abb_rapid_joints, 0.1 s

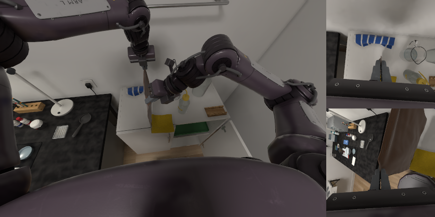R joints 69 44 -56 128 -71 -2 154, 399 19 678, 15 66 -73, 30 -74 -61, 2. L joints 116 11 -110 76 -72 9 -23, 622 30 680, 37 0 -93, 2 -100 1, 2. Torso joints 791. Base. Camera 126 -9 1039, 53 -6 -84, -11 -99 0
T_ROB_R: MoveAbsJ [69.0,43.8,-56.0,127.9,-71.2,-2.1,154.2], vmax, fine, tool0;
T_ROB_R: g_MoveTo 1.9;
T_ROB_L: MoveAbsJ [115.9,10.7,-110.1,76.1,-71.9,8.6,-22.9], vmax, fine, tool0;
T_ROB_L: g_MoveTo 1.9;
Set_torso [791.2];
Set_base [0.0,0.0,0.0];

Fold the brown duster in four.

T_ROB_R: g_MoveTo 2.4;
T_ROB_L: MoveAbsJ [115.9,10.7,-110.1,76.1,-71.9,8.5,-23.0], vmax, fine, tool0;
T_ROB_L: g_MoveTo 0.0;
Set_base [0.1,0.0,0.0];
